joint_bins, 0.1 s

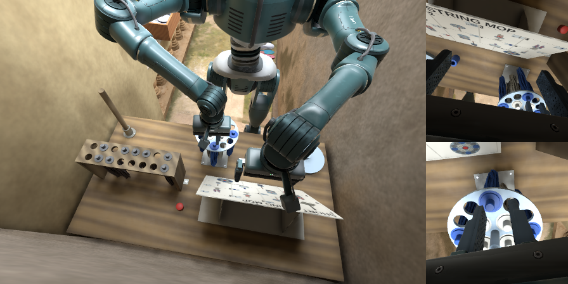R joints 103 25 -117 98 -80 68 -118, 449 -90 251, -1 0 -100, 12 -99 0, 29. L joints 98 2 -93 40 -84 95 -142, 608 59 373, 0 1 -100, 1 -100 -1, 110. Torso joints 509. Base. Camera 778 -46 841, -48 -6 -87, -15 99 2

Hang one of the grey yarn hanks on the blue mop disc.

130 136 125 126 129 127 126 68 128 128 128 128 128 128 128 255 128 128 128 128
